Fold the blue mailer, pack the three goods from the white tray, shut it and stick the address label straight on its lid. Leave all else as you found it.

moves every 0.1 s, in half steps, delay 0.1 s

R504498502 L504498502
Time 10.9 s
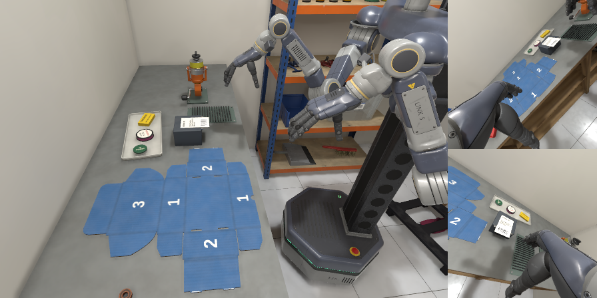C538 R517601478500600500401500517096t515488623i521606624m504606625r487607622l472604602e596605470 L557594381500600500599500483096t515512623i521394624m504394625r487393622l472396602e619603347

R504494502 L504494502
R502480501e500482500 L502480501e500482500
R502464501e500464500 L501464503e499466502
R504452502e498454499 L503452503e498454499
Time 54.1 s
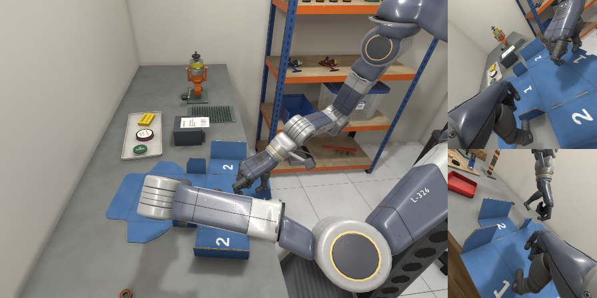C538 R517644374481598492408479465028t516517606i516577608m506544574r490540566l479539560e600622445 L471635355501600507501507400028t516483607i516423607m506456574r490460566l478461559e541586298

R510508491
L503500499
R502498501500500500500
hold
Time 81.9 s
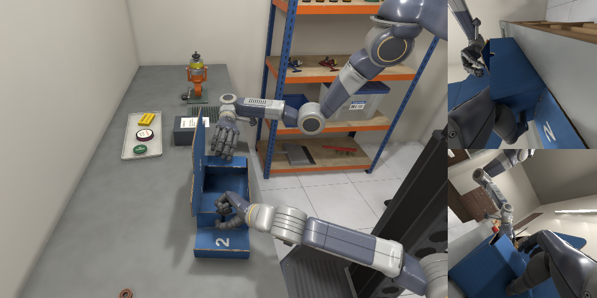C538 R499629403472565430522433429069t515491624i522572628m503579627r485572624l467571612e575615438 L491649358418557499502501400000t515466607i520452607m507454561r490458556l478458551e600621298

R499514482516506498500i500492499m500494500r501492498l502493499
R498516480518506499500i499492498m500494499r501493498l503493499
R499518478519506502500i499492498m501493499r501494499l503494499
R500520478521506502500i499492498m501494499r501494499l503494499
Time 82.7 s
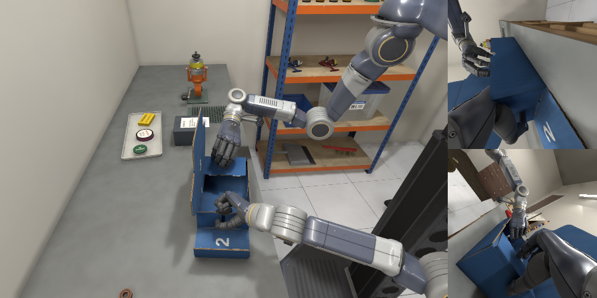C538 R498635400462582457514459410051t514492624i521554624m503563625r488555620l473556610e582619435 L491649358418557498503501400000t515466607i520452607m507454561r490458556l478458551e600621299

R496526490517508505500i499494498m500494498r500496499
R497526492517508505500i499495498m501494498l501499499
R498524495517508505500i499496499m501494498
R496524498518508503500
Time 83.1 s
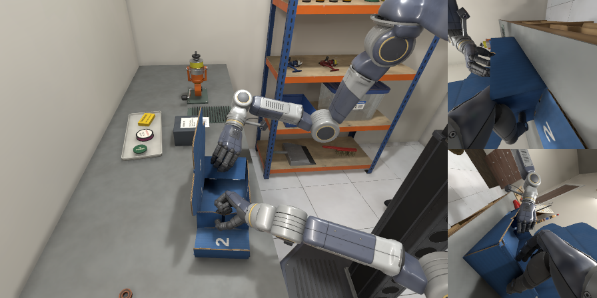C538 R497640400456585473508473404041t515494625i520547622m504555623r488550619l474554608e586620434 L491649358418557498503501400000t515466607i520452607m507454561r490458556l478458551e600621299

R496524500518508503500
R497522503517508505500
R498520506515508506500i501504501m500498499l500498499
R497516507515508506500t502507501
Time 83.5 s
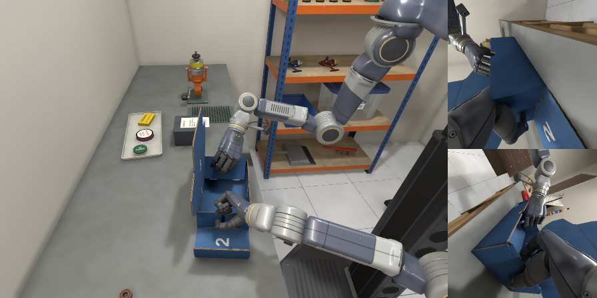C538 R497644401451586487503487401033t517501626i520546622m504552622r488550619l474554608e589621433 L491649358418557498503501400000t515466607i520452607m507454561r490458556l478458551e600621299

R496516509515508506500t501509501i501504501
R497514512513508505500t500510501i501504501
R499514513510508507500t500511500i501502501
R498516514508506506500t500511500i501499500
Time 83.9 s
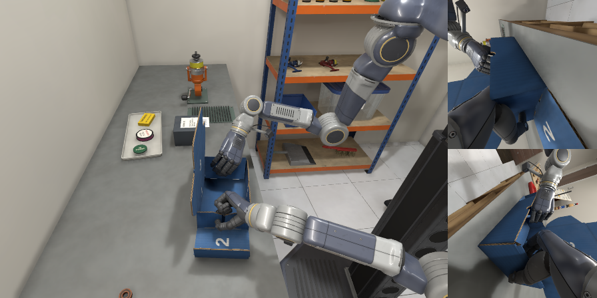C538 R496646404447585499497497400026t517511627i521553623m504550622r488550619l474552607e593622432 L491649358418557498503501400000t515466607i520452607m507454561r490458556l478458551e600621299

R498516514508506506500
R497516516508506506500i498495499m500499500
Ri498496499m500498500
R497510512i498495499m500497500
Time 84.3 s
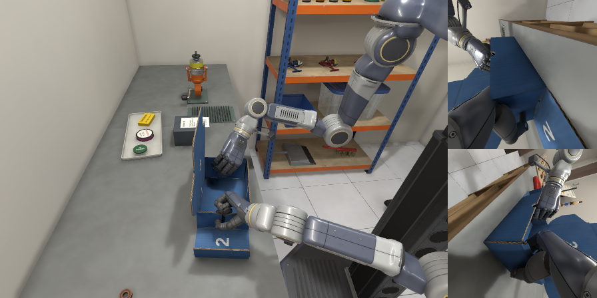C538 R496647405443582505494502400019t517519627i521554624m504551622r488550619l474552607e596623431 L491649358418557498504501400000t515466607i520452607m507454561r490458556l478458551e600621299

Ri499493497m500496499
Ri500492497m500495498
Rm500494497
hold
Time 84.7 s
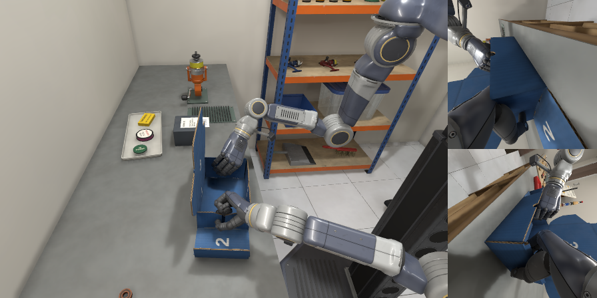C538 R497647406443582505494503400017t517519627i520553624m504550623r488550619l474552607e597623431 L491649358418558498504501400000t515466607i520452607m507454561r490458556l478458551e600621300

hold
R495508511499502502500t499508499i500502501m501503502r500503502l499502501
R495508513497500507500t499525495i501500500r500500503l499500502
R496510516493496512500t500532492i500495498m501500501
